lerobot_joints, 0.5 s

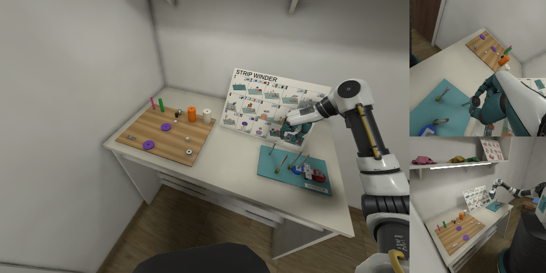R joints 34 53 96 89 -102 -49, 467 -392 158, 0 0 -100, 38 92 0, 11, tips 15 29 124, 15 66 125, 7 44 67, -10 41 60, -22 40 54. Torso joints 317. Base. Head -8 43. Camera 102 -15 598, 68 -10 -72, -14 -99 1
{"j1.pos": 33.6, "j2.pos": 52.6, "j3.pos": 95.9, "j4.pos": 88.6, "j5.pos": -101.9, "j6.pos": -48.7, "grip.pos": 11, "thumb_x.pos": 15.1, "thumb_y.pos": 29.4, "thumb_z.pos": 124.3, "index_x.pos": 14.8, "index_y.pos": 66.5, "index_z.pos": 125.2, "middle_x.pos": 6.8, "middle_y.pos": 44.1, "middle_z.pos": 67.0, "ring_x.pos": -10.0, "ring_y.pos": 41.2, "ring_z.pos": 59.6, "little_x.pos": -21.7, "little_y.pos": 40.1, "little_z.pos": 54.1, "t1.pos": 317.2, "forward.pos": 0.0, "left.pos": 0.0, "turn_left.pos": 0.0, "pan.pos": -8.0, "tilt.pos": 43.1}

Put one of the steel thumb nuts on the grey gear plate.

{"j1.pos": 33.5, "j2.pos": 52.7, "j3.pos": 95.8, "j4.pos": 88.7, "j5.pos": -101.9, "j6.pos": -48.8, "grip.pos": 0, "thumb_x.pos": 15.9, "thumb_y.pos": 34.2, "thumb_z.pos": 123.3, "index_x.pos": 16.1, "index_y.pos": 62.2, "index_z.pos": 124.4, "middle_x.pos": 6.8, "middle_y.pos": 44.2, "middle_z.pos": 67.3, "ring_x.pos": -10.1, "ring_y.pos": 41.5, "ring_z.pos": 59.3, "little_x.pos": -21.5, "little_y.pos": 40.4, "little_z.pos": 53.8, "t1.pos": 317.3, "forward.pos": -30.2, "left.pos": -56.5, "turn_left.pos": 0.1, "pan.pos": -8.1, "tilt.pos": 43.1}
